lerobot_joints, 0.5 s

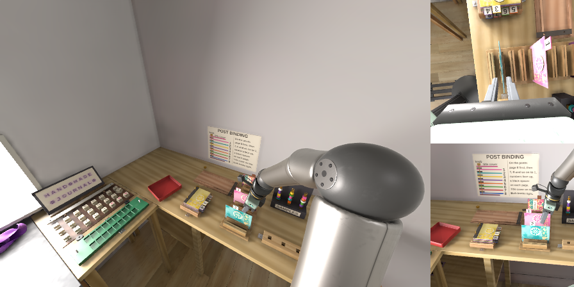R joints 42 15 29 124 15 35 -80, 467 -63 154, 21 22 -95, 80 -60 3, 18. Torso joints 474. Base. Camera 23 138 735, 88 -11 -46, -12 -99 0
{"j1.pos": 42.2, "j2.pos": 15.0, "j3.pos": 28.8, "j4.pos": 123.9, "j5.pos": 14.5, "j6.pos": 35.3, "j7.pos": -79.5, "grip.pos": 16, "t1.pos": 473.9, "forward.pos": 0.0, "left.pos": 0.0, "turn_left.pos": 0.0}

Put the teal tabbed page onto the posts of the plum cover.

{"j1.pos": 42.8, "j2.pos": 15.3, "j3.pos": 28.9, "j4.pos": 124.0, "j5.pos": 14.5, "j6.pos": 35.4, "j7.pos": -81.5, "grip.pos": 16, "t1.pos": 473.9, "forward.pos": -0.1, "left.pos": 0.0, "turn_left.pos": 0.0}
